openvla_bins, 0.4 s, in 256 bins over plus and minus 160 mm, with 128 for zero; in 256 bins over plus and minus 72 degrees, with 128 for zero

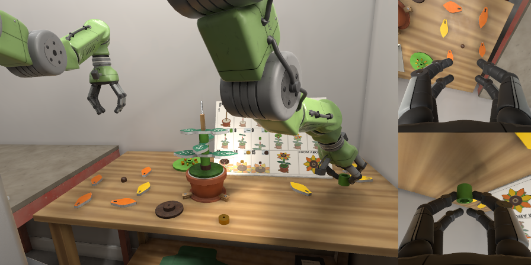R 444 123 713, 58 63 51, -53 -18 83, 23, tips 18 -19 146, 18 20 146, -18 11 144, -18 -10 144. L -322 -84 853, 7 97 25, -100 7 -1, 45, tips 19 30 147, 18 -30 147, -18 -30 146, -18 30 146. Base. Camera 402, -7 -96 -26

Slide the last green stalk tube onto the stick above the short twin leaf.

90 99 126 120 125 141 16 128 126 129 128 132 130 128 132 129 128 124 130 128 128 128 128 128 128 90 128 128 128 128 128 128 128 128 128 128 128 128 128 128 128
